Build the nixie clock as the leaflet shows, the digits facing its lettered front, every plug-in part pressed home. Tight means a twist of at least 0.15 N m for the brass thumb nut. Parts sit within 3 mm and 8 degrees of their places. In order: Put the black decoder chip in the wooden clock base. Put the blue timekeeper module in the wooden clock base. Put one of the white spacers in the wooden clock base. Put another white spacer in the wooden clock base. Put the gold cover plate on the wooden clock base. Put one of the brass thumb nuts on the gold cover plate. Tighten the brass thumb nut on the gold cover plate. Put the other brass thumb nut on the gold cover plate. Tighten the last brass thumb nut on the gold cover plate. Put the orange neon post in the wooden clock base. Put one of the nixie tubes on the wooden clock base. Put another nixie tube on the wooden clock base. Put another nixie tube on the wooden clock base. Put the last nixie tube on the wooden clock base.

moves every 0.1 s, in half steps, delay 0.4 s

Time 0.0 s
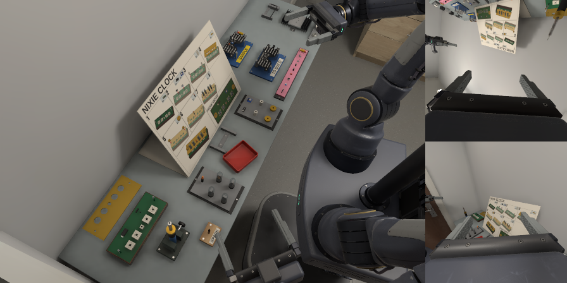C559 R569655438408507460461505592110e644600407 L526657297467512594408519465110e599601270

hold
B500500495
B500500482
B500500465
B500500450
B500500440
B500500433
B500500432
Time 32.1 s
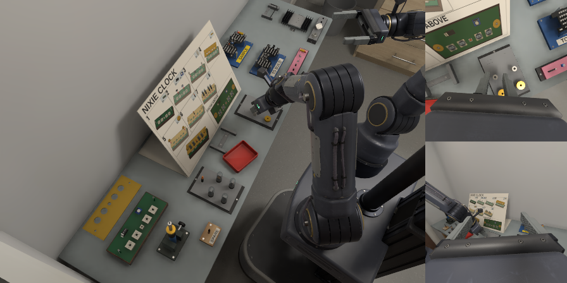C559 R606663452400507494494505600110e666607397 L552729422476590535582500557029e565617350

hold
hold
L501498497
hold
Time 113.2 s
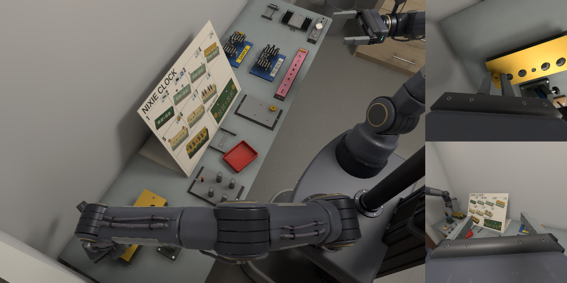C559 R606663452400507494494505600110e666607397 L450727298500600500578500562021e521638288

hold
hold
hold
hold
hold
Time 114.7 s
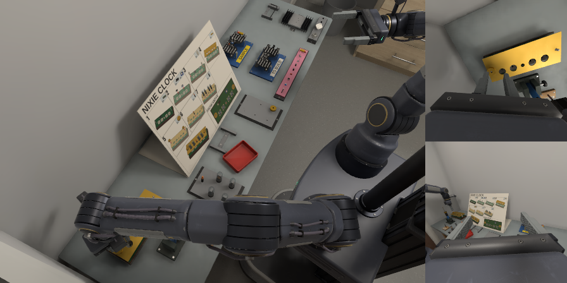C559 R605663452400507494494505600110e666607397 L454718303500600500577500564033e527630290

L585498592500464500500
L585498592500462500500e528476516
L584498590502460499500
L584500590502460499500
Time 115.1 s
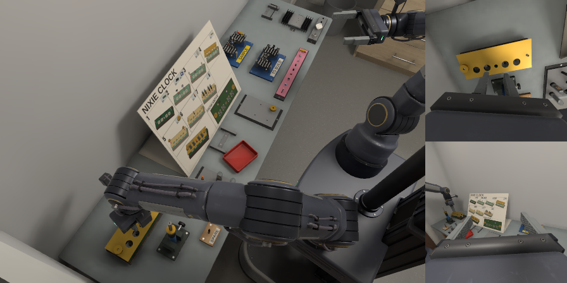C559 R605663452400507494494505600110e666607397 L469717319500600499565500576033e535622294

L584498590500462500500
L585498592500462500500
L584498590502462499500
L584500590502460499500
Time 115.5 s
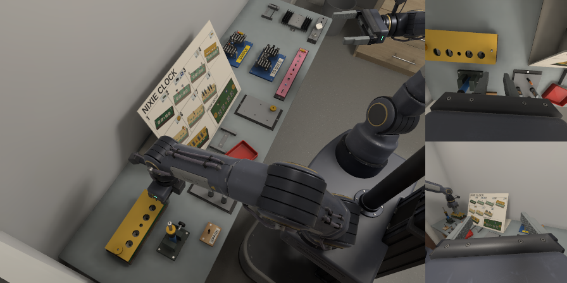C559 R606663452400507494494505600110e666607397 L487717339500600500541500591033e540618299

L584500590502460499500
L585498592502460499500
L585498592502460499500
L585498592500460500500
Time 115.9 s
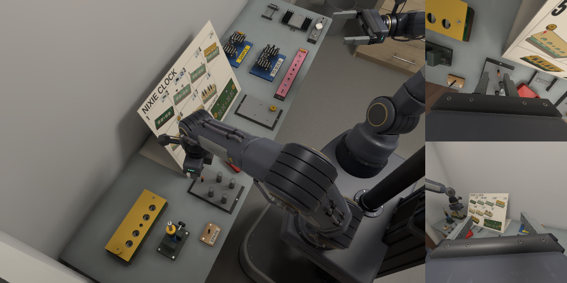C559 R606663452400507494494505600110e666607397 L507717361500600499511501599033e543616306

L584500590500460500500
L584500590502460499500e512506569
L584498590502462499500e515508570
L585498592502462499500e523510577
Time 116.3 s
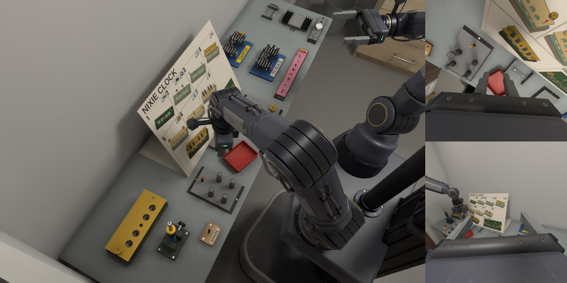C559 R606663452400507494494505600110e666607397 L522717378500600500485500599033e544615318

L585498592501460502500e533512580
L584498590501460502500
L579498584502464499500
L575500577502470499500
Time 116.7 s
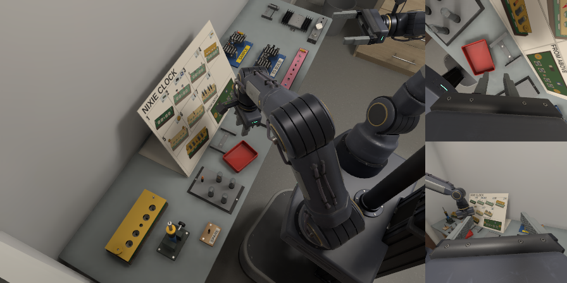C559 R606663452400507494494505600110e666607397 L540717397501600500459501591033e548617334

L560508564502478499500
L551520552500484500500
L538540538500488500500
L526554524503492501500
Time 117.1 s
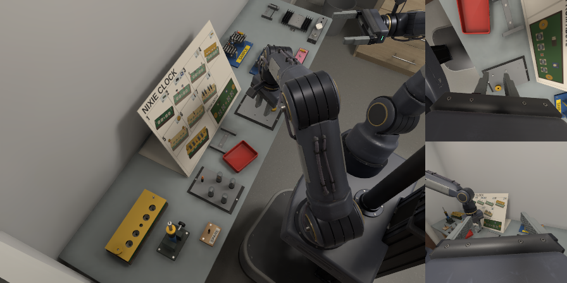C559 R606663453400507494494505600110e666607397 L558717416500600500435500576033e557620350

L512554514
L505542504502498499500
L502522499
L501506497500500500500
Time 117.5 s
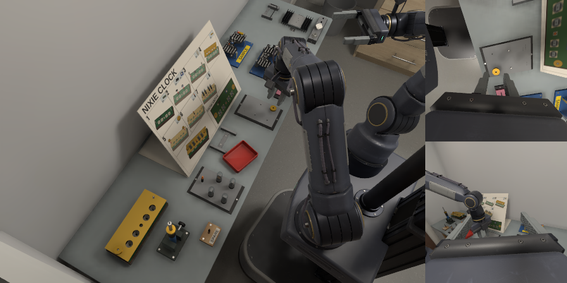C559 R606663453400507494494505600110e666607397 L568724427500600499427501568033e562626361

hold
L499498498
hold
hold
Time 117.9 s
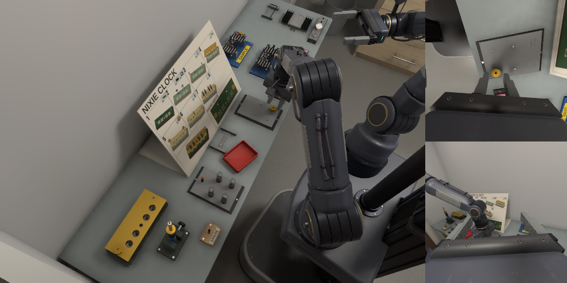C559 R606663452400507494494505600110e666607397 L569731428500600500426500567033e563628364

L500500496
L499500494
hold
hold
hold
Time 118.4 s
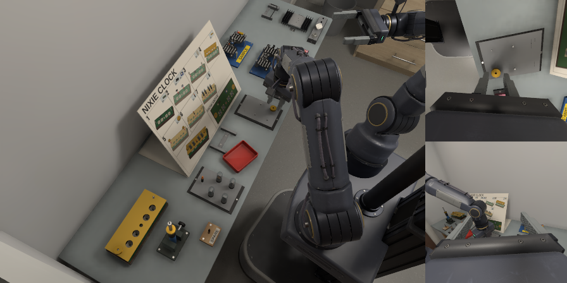C559 R606663452400507494494505600110e666607397 L569731428500600500426500567033e563628364

L501508497
L501520497
L501524497
L499518498
L499508498
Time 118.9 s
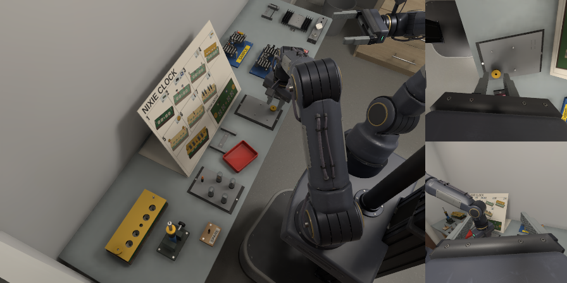C559 R606663452400507494494505600110e666607397 L569731428500600500426500567033e562628364

hold
hold
L502498499500500500467
hold
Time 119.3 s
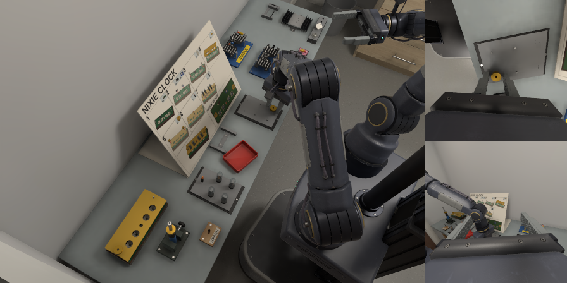C559 R606663453400507494494505600110e666607397 L568736428500600500426500567033e562630366

hold
hold
hold
hold
hold
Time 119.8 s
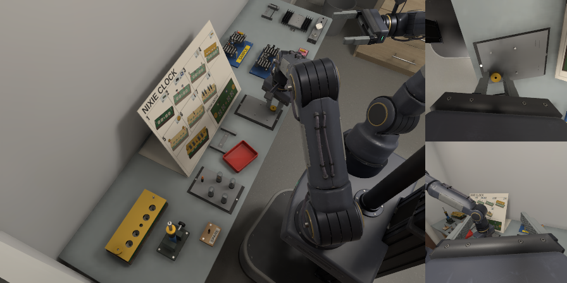C559 R606663452400507494494505600110e666607397 L569736428500600500426500567021e563630366

hold
L501486497
L501474497e495490487
L501464497e495488484
L497456495500498500500e498484480
L493444488500496500500e499476470
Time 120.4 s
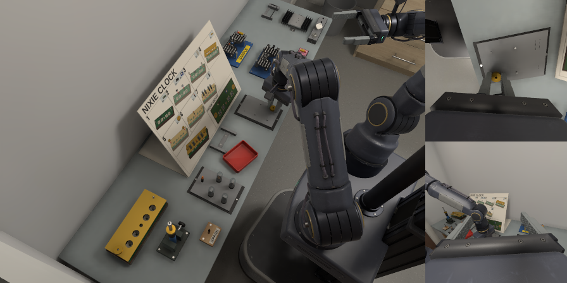C559 R606663452400507494494505600110e666607397 L569736428500600500426500567021e563630365

L488436479500492500500e498468460
L477444465500486500500e495468455
L468462452500482500500e490470450
L453480435500474500500e486470444
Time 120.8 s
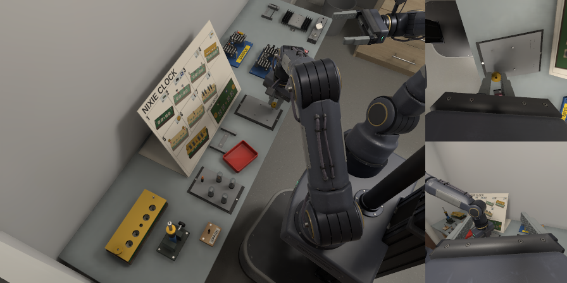C559 R606663452400507494494505600110e666607397 L568728428500600500426500567021e562626361

L442492420500464500500e483470438
L433498412500460500500
L424498405500454500500
L422498404498452501500
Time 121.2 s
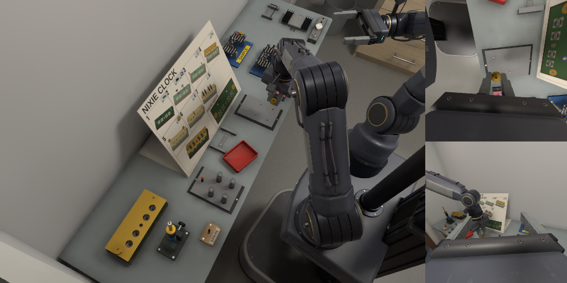C559 R606663452400507494494505600110e666607397 L563718420500600500419500558021e560619350

L419498404498452501500
L416500407500454500500
L415500408500452500500
L415498413500454500500
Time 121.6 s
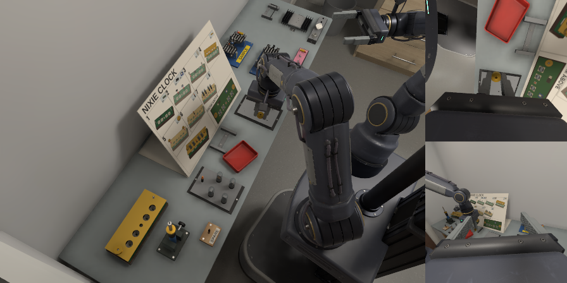C559 R606663452400507494494505600110e666607397 L548717401500600501405500530021e557614336

L414498416498454501500
L413498417498454501500
L410498420498454501500
L405498419500452500500e478508474
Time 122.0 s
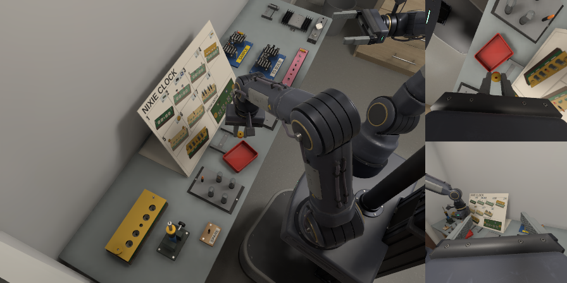C559 R606663452400507494494505600110e666607397 L530718382500600501400500495021e554611323

L405500423500452500500e475510480
L406500425501454502500
L405498428499454503500
L403498429498456501500
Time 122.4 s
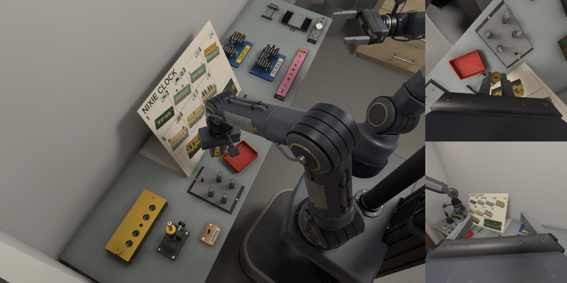C559 R606663452400507494494505600110e666607397 L510717365500600500408500462021e550612317

L405498435500460500500
L417500444500470500500
L429502453499480503500
L448510466499488503500
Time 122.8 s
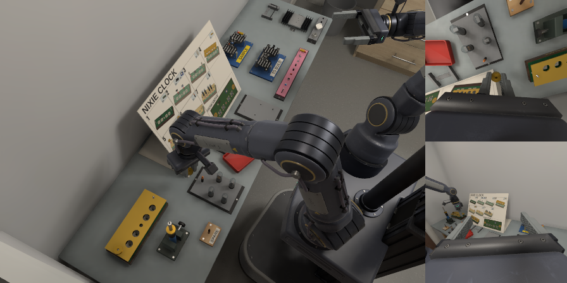C559 R606663452400507494494505600110e666607397 L487717348500600500429500430021e544615316

L466520478500494500500
L484528488500498500500
L495528496
L502518499
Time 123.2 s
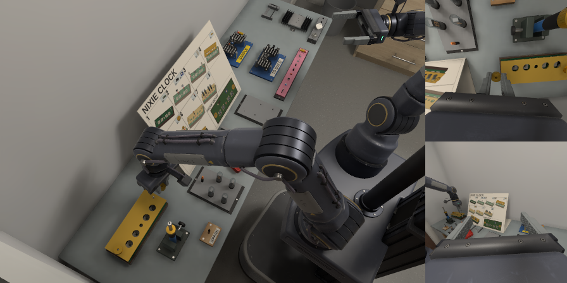C559 R606663452400507494494505600110e666607397 L472718338500600500441500419021e536620318

hold
hold
hold
hold
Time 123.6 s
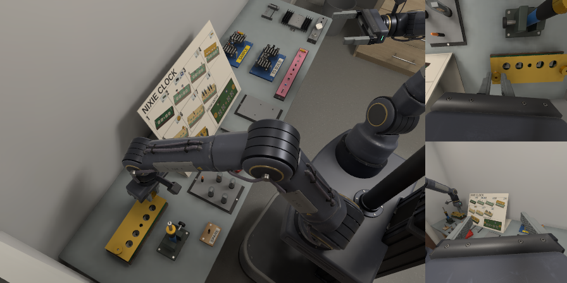C559 R606663452400507494494505600110e666607397 L469724336500600500443500418021e533623319

hold
hold
L503498501
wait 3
L502502499
L502506499
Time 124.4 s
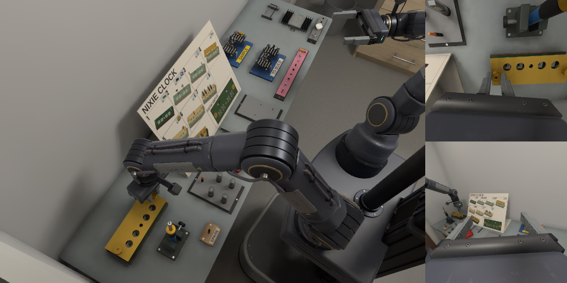C559 R606663452400507494494505600110e666607397 L469724337500600500443500418021e533623319

L502508499
L502508499
L501508497
L501506497
L502504499
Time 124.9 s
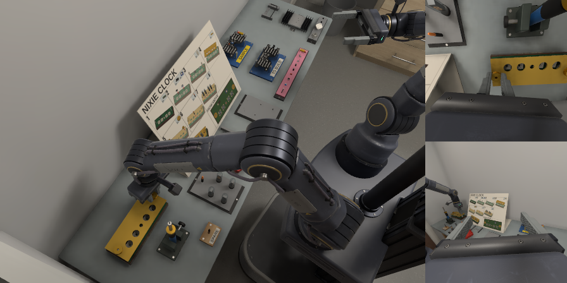C559 R606663452400507494494505600110e666607397 L469725337500600500442500418021e532623319

hold
hold
L502502499500548500500
L502502499500598500500
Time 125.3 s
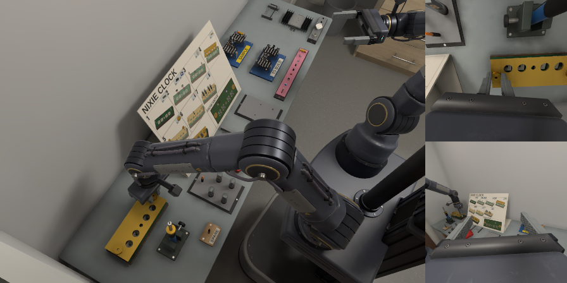C559 R606663452400507494494505600110e666607397 L469726337500600500442500418021e532624319

L502500499500620500500e491504464
L502500499500622500500
L502500499500624500500
L502500499502622499500
L502500499502624499500
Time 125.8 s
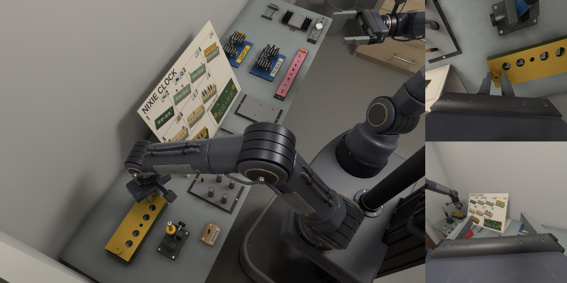C559 R606663452400507494494505600110e666607397 L469726337500600500408500460021e531624315

L502500499500622500500
L502500499500620500500
L502498499500620500500
L502498499500622500500
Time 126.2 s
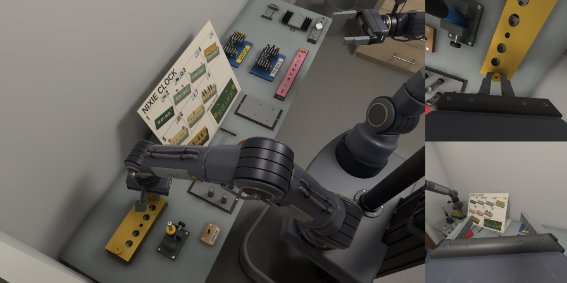C559 R606663452400507494494505600110e666607397 L469726337500600500412500548021e529625309

L502498499500620500500e490510471
L502498499500622500500
L502498499500622500500
L502498499500624500500
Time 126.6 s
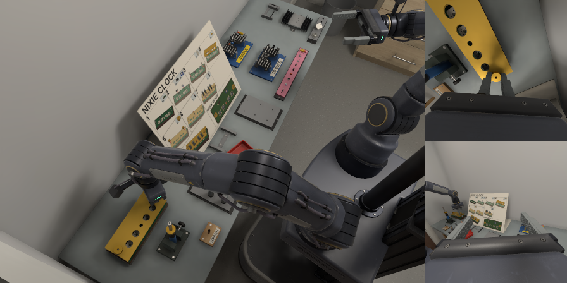C559 R606663452400507494494505600110e666607397 L470726336500600500471500596021e528627304

L502498499500622500500
L502498499500624500500
L502498499500622500500
L502498499500618500500
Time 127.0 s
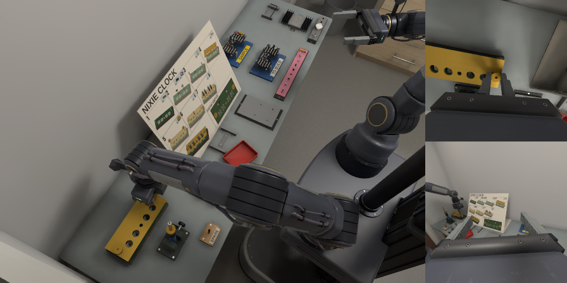C559 R606663452400507494494505600110e666607397 L470727336500600500555500583021e526629299

L502498499500622500500e490518475
L500498500500624500500
L500498500500620500500
L500498500500622500500
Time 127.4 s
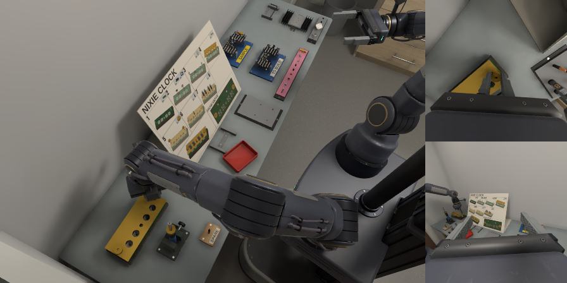C559 R606663452400507494494505600110e666607397 L469727336500600500600500509021e525631294

L502498499500620500500
L502498499500620500500
L502498499500622500500e489522476
L502498499500622500500
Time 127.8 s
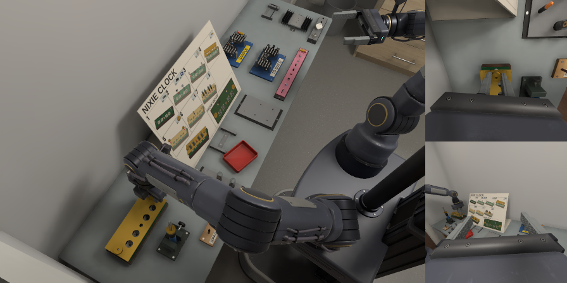C559 R606663452400507494494505600110e666607397 L469727336500600500570500428021e523635290

L502498499500614500500
L502498499500574500500
L502498499500528500500
hold
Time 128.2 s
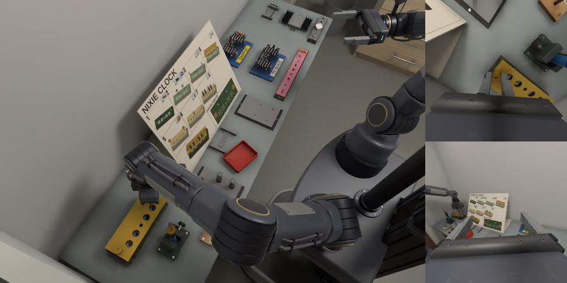C559 R606663452400507494494505600110e666607397 L469727337500600500478500403021e521639285

hold
L502498499500500500513
hold
hold
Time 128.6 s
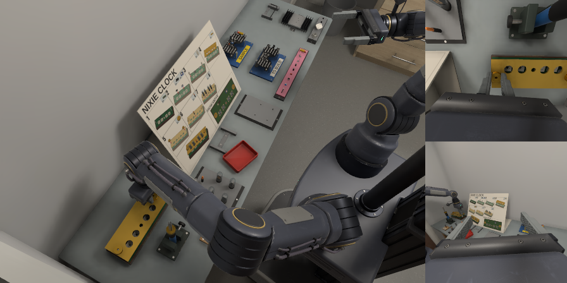C559 R606663452400507494494505600110e666607397 L469727337500600500447500415021e520640284

hold
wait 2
L502498499500492500500
L502500499500454500500
L502498499500410500500
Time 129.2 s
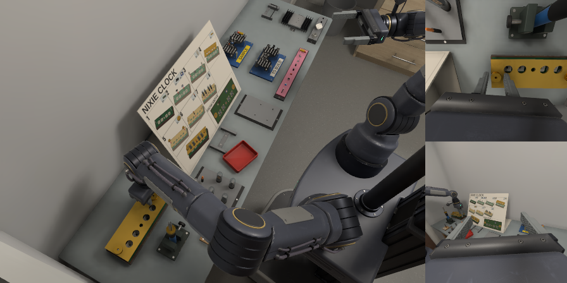C559 R606663452400507494494505600110e666607397 L469727336500600500447500415034e520640284

L503498501500388500500
L502496499500384500500
L502498499500384500500e507486517
L502498499498384501500
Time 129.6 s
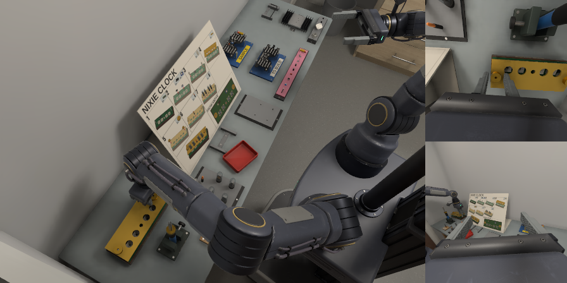C559 R605663452400507494494505600110e666607397 L469727336500600500468500405034e521638286

L502498499498384501500
L502498499500382500500
L502498499500384500500
L502498499500386500500
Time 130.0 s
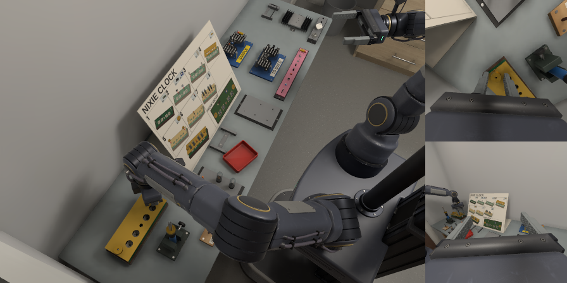C559 R606663452400507494494505600110e666607397 L469727336500600500549500413034e523635290

L502498499500382500500e506488515
L502498499500384500500
L502500499500384500500
L503498501498384501500
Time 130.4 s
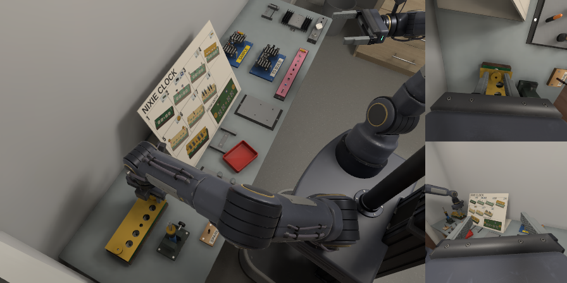C559 R606663452400507494494505600110e666607397 L469727336500600500598500480034e524631294

L503498501500384500500
L503498501500382500500
L502498499500384500500
L502498499500384500500
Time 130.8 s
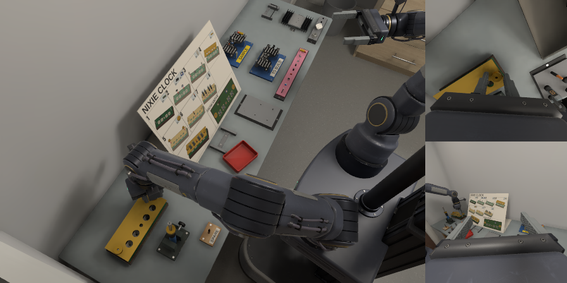C559 R606663452400507494494505600110e666607397 L469727336500600500580500560034e526629298

L502498499500382500500e506494518
L502498499500384500500
L502498499500386500500
L500498500500384500500
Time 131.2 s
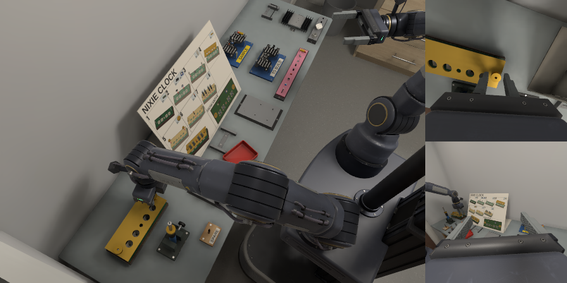C559 R606663452400507494494505600110e666607397 L470727336500600500496500600034e527627303

L500500500500384500500
L502500499500382500500
L502498499500382500500
L502498499500384500500e506496522
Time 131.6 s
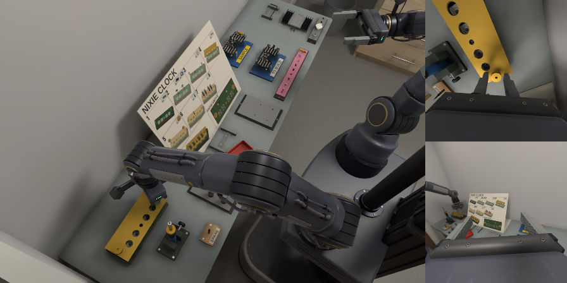C559 R606663452400507494494505600110e666607397 L469727337500600500423500564034e529625308

L500498500498386501500
L502500499498384501500
L502498499500384500500
L502498499500390500500
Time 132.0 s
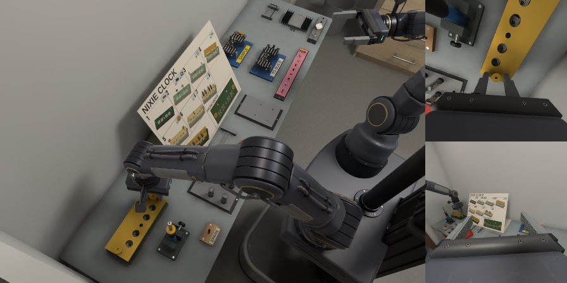C559 R606663452400507494494505600110e666607397 L469727337501600500400501493034e530624313

L502498499500430500500
L502500499500474500500
hold
hold
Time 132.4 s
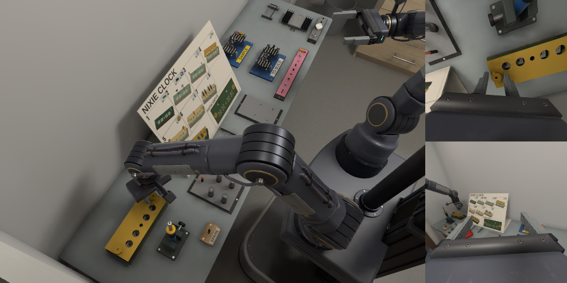C559 R606663452400507494494505600110e666607397 L469727336501600500439500421034e532624320

L502498499501500502467
hold
L502498499500500500500
hold
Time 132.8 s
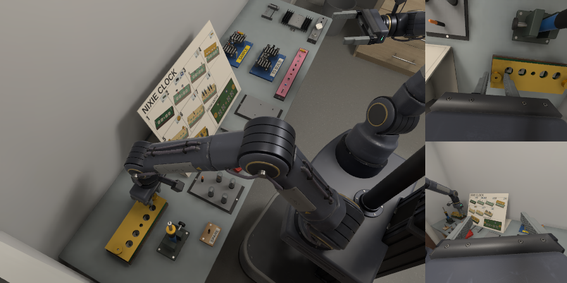C559 R606663452400507494494505600110e666607397 L469727336501600500456500410034e532624321

hold
hold
L502498499500508500500
L502498499500548500500
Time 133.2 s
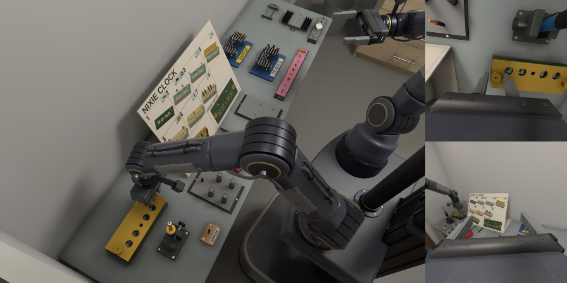C559 R606663452400507494494505600110e666607397 L469727337500600500456500410025e532624321

L500500500500590500500
L502500499500612500500
L502500499500618500500
L502500499500618500500
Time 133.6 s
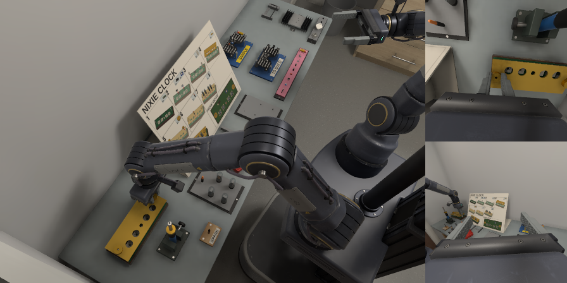C559 R606663452400507494494505600110e666607397 L469727336500600500451500413021e532624320

L502498499502618499500
L502500499502616499500
L502500499502614499500
L502498499500616500500
